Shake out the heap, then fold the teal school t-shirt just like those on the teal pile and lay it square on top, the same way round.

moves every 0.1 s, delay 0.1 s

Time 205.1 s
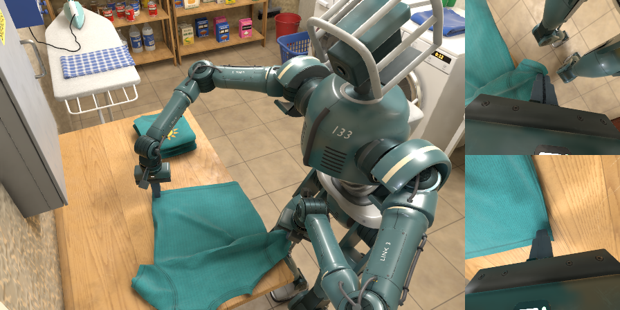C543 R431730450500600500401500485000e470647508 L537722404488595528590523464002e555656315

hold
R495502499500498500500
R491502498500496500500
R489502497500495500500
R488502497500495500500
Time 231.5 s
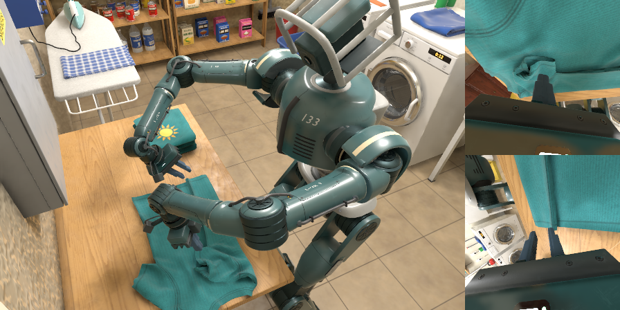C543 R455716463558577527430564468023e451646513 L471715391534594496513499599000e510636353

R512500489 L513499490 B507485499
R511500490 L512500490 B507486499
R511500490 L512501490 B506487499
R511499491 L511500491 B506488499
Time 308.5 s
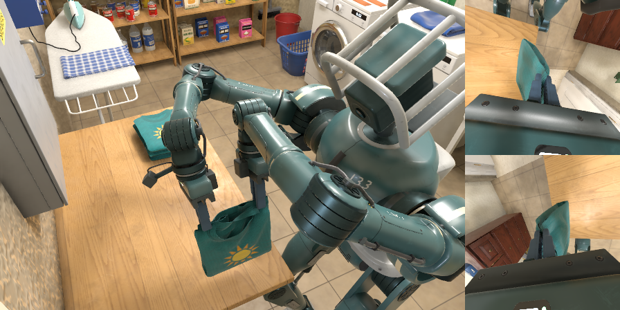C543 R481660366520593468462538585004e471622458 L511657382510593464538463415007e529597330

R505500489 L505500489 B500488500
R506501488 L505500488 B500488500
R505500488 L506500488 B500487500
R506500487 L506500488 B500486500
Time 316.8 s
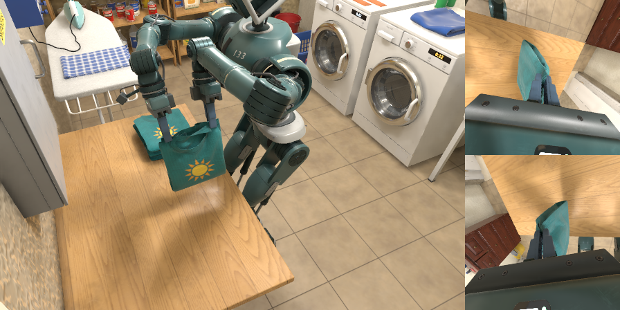C543 R448660442520593468462538584004e432618532 L479657457511592463539462416007e514607411

B499462500
B499462500
B500463501
B500464501
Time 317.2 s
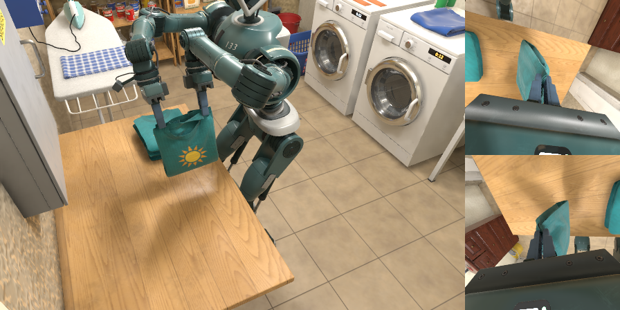C543 R442660457521593468462538584004e425618547 L472657472511592463539462416007e507607426

B500466500
B499468500
B499469500
B499471500
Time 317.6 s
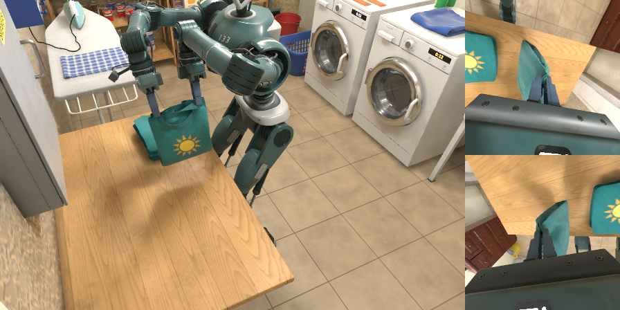C543 R436660471521593468461538584004e418618563 L466657487511592463539462416007e500607443

B500473500
B500475500
B500477500
B500479500
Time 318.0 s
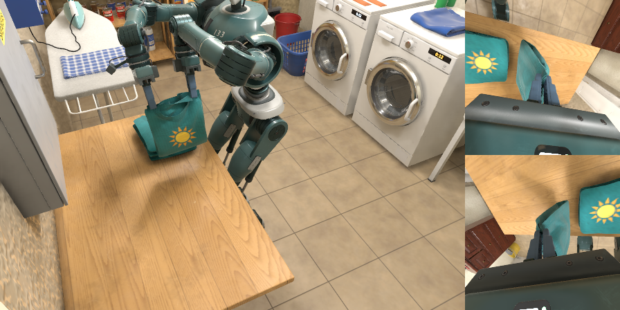C543 R432660480521593468462538584004e414618571 L462657496511592463539462416007e497607451

B500481501
B499484501
B499486500
B500489500
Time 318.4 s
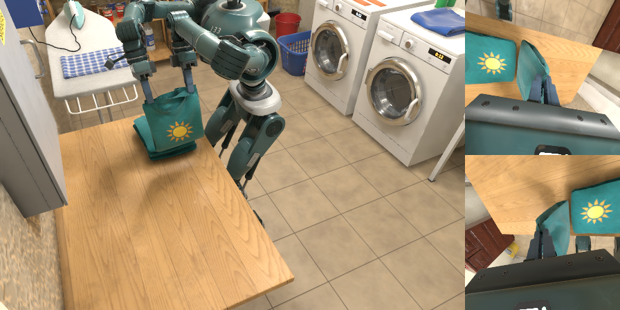C543 R429660488521593468461538584004e410618580 L459657503511592463539462416007e493607459

B500491500
B500494500
B500497500
hold
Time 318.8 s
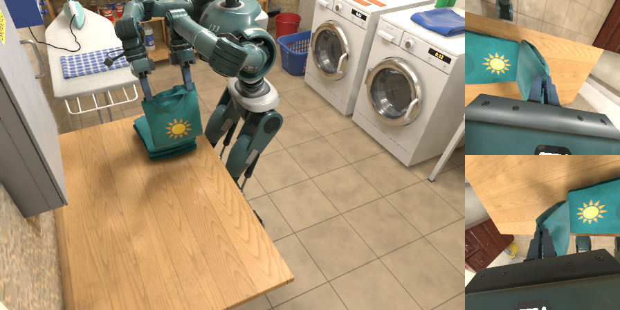C543 R427660490521592468461538584004e409618582 L457657506511592463539462416007e492607462

hold
hold
hold
hold
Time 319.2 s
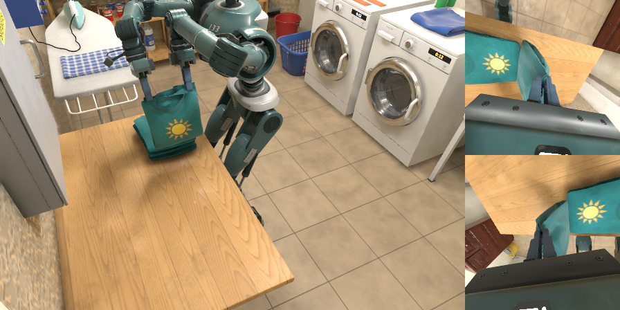C543 R427660490521593468461538584004e409618582 L458657506511592463539462416007e492607462

hold
hold
hold
hold
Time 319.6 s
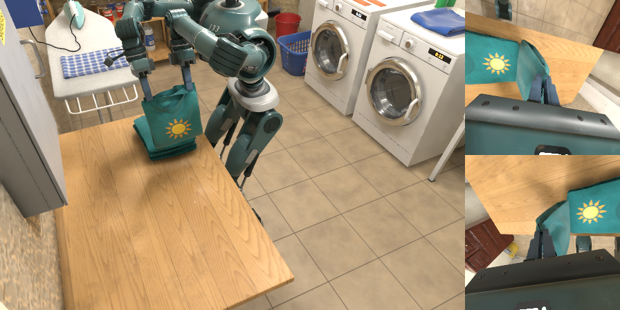C543 R427660490521593468461538584004e409618582 L457657506511592463539462416007e492607462

R497500499 L498500498
R494500498 L496500496e504497500
R493500497 L494500495500501500500e505495501
R494500497 L494500495e504495501
R494500498500501500500 L495500496e503495501
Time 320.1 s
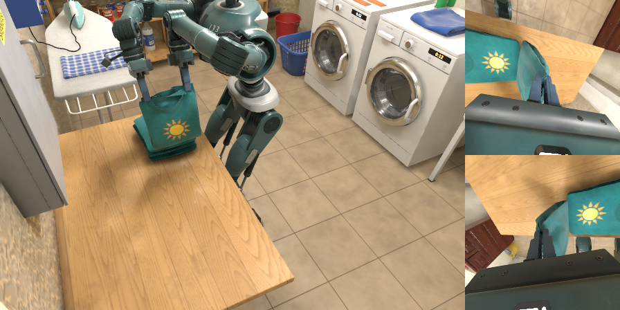C543 R425660489521592468461538584004e410619581 L456657504511592463538462416007e493605462

R494501498 L496500497e503495501
R495501498 L496500498500501500500e503495501
R496501498 L497500498e504494502
R497501499 L498500498e504494502
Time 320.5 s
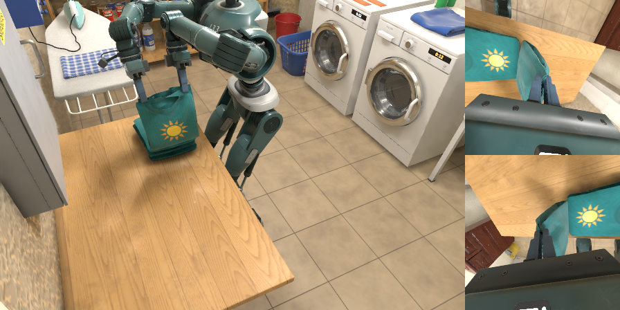C543 R423660488520593468462537585004e410619580 L454657503511593464538462415007e494603463

R498501500500501500500 L498500499e503494502
R499501500499501500500 Le502494502
R499503500 L499502500e501494503
R499505501 L499505501499500500500e498496503
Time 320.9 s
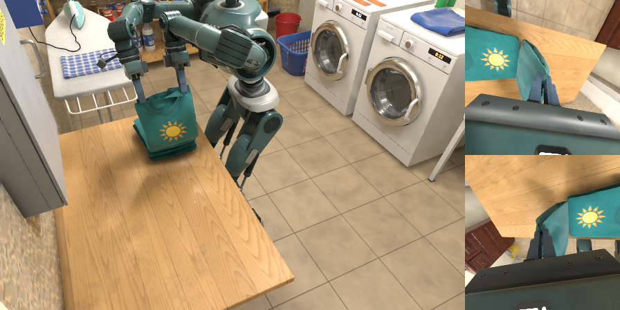C543 R422660488520592468463538585004e410620581 L453657502511592464538462415007e495601464

R499506501499500499500 L500507501e497498502
R499507501498500499500 L500508501499500499500e495500501
R499508502 L499509502499500499500
R498509503499500500500 L499509503498500499500
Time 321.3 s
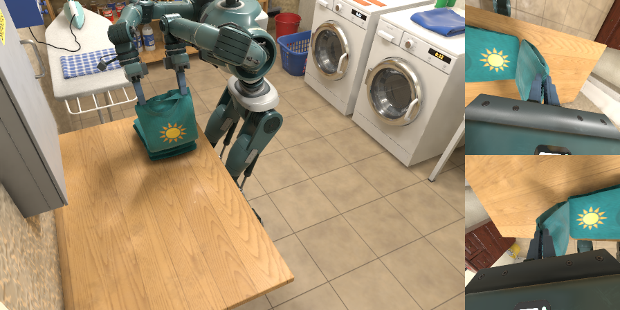C543 R422663489521592466463539584004e408621582 L453660503511592462538461416007e494600465

R498509503499500499500 L499508503
R498508503498500499500 L499508504498500499500
R497507505497500499500 L498508505498500499500
R496507507497500499500 L497507507497500499500
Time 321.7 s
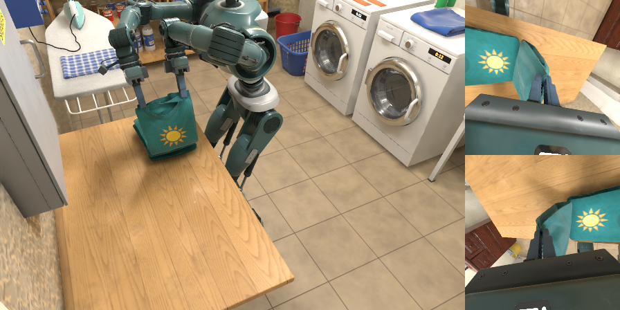C543 R421667490522591464463542583004e404624585 L452664504512591460537458417007e488600467

R496508509497500499500 L496507510497500499500
R496508511497500499500 L495508511497500499500
R495507512497500498500 L495507511497500499500
L497504507
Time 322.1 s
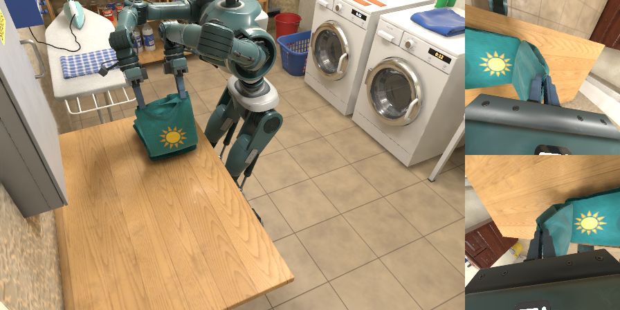C543 R419670494523589461464545582004e401625590 L451667508513589457536455419007e482599470

R499501502
hold
L500500500
hold
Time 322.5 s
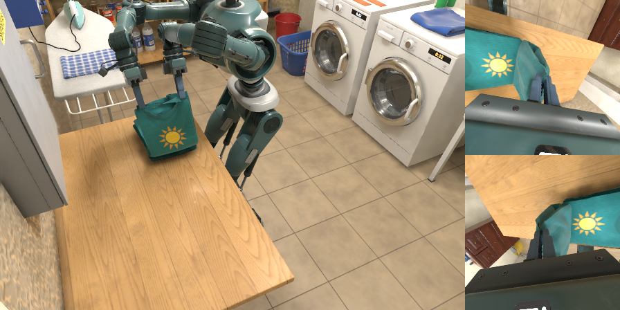C543 R419671495524588460464547581004e399626593 L450668509514588455536453419007e479599472

hold
R500499500
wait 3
R499500500
hold
hold
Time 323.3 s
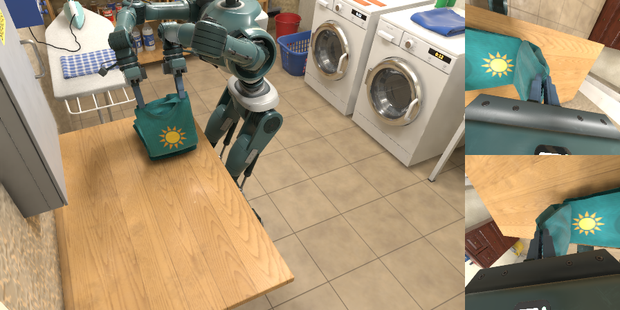C543 R418671496524588460464547581004e399626593 L450668510514588455536453419007e479599472

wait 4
R498503505498500500500 L498504504499500499500
R496507510497500499500 L496507509498500498500
R494510512497500499500 L495509512497500498500
R495510512497500499500 L496510512497500499500
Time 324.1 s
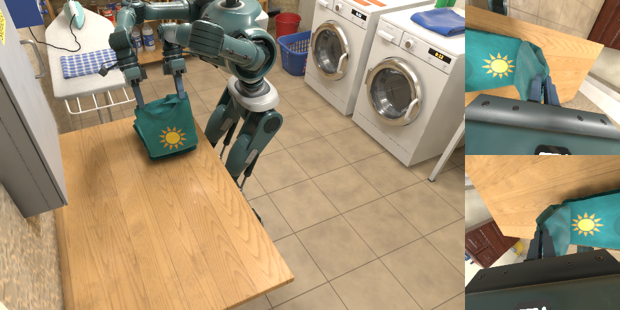C543 R417673498525587457465549580004e396628597 L449670512515587454536451420007e474599475

R496510511497500499500 L496510511497500499500e481498517
R495510511497500498500 L495510512497500499500
R495510512 L495510512497500499500
R495511512498500499500 L495511512497501499500
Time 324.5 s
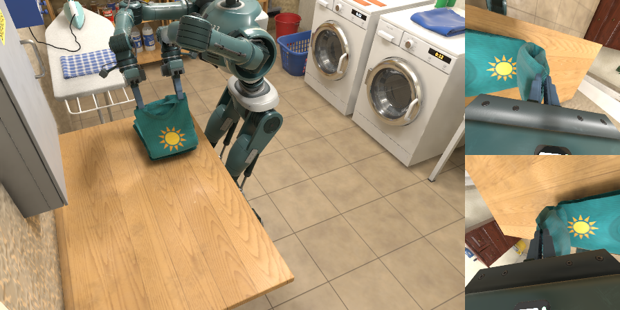C543 R415677503526585454466553578004e392632604 L447674517517585450535447422007e465599482

R495511512497500499500 L495511512498500499500
R495512512497500499500 L496512512498500499500
R494512512497500499500 L495512512497500499500
R495512512497500499500 L495512512497500498500
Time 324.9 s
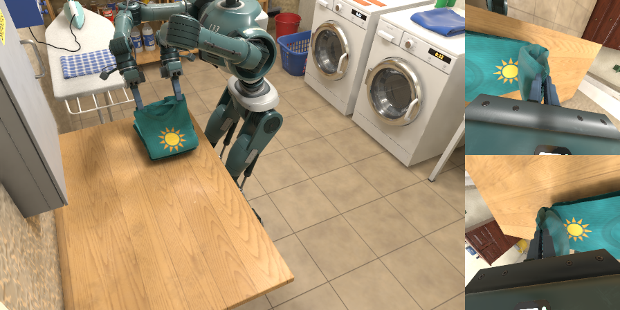C543 R413682508527583451466556576004e389636611 L445679522518583447534444424007e458601489

R495513512497500498500 L495513512497500498500
R495513512497500498500 L496513512497500499500
R494513512497500499500 L495513512497500499500
R494512512497500499500 L495512512498500499500
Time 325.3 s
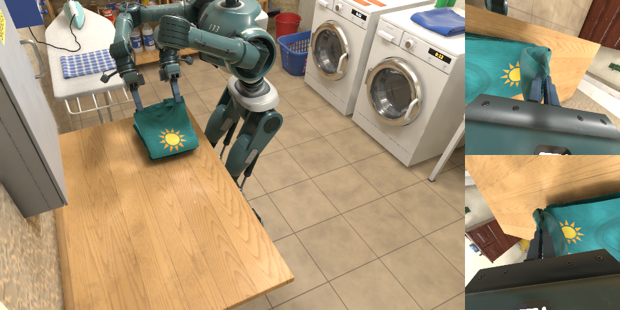C543 R411687513529580448468560573004e388639616 L443684527520580443533440427007e452604494

R495513512 L495512512498500499500e488506518
R495513512498500499500 L495513512498500499500
R495513512498500499500 L496513512498500499500
R495513512497500499500 L495513511498501499500
